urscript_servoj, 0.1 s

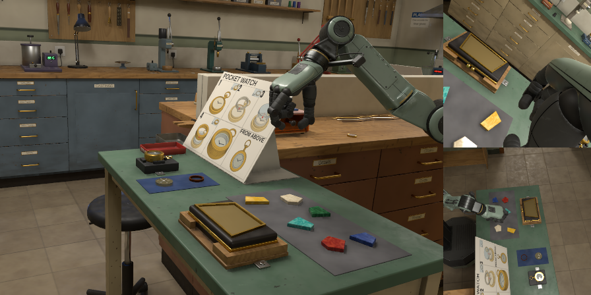R joints 41 11 120 23 -99 -31, 507 -244 184, 1 -2 -100, 100 1 1, 25, tips 21 25 133, 22 87 133, 8 53 88, -13 48 78. Torso joints 780. Base. Camera 1174 583 404, -48 -84 -26, -87 49 6
servoj([0.7087, 0.1912, 2.0891, 0.4038, -1.7321, -0.5447])
rq_move(199)
set_thumb([0.021, 0.025, 0.133])
set_index([0.022, 0.087, 0.133])
set_middle([0.008, 0.053, 0.088])
set_ring([-0.013, 0.048, 0.078])
set_torso([0.780])
set_base([0.000, 0.000, 0.0000])

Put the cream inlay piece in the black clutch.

servoj([0.7142, 0.1862, 2.0451, 0.4653, -1.7382, -0.6317])
rq_move(192)
set_thumb([0.022, 0.022, 0.130])
set_index([0.022, 0.091, 0.132])
set_middle([0.008, 0.053, 0.090])
set_ring([-0.013, 0.048, 0.080])
set_base([0.000, 0.000, 0.0003])
